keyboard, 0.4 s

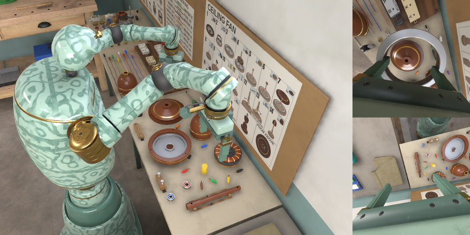R 103 668 586, 0 100 0, -39 0 92, 110. L -27 895 1244, 0 100 0, 96 0 -29, 108. Base. Camera 1103, 0 70 72, 100 1 0

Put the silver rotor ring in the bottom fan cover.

L> f2 z2
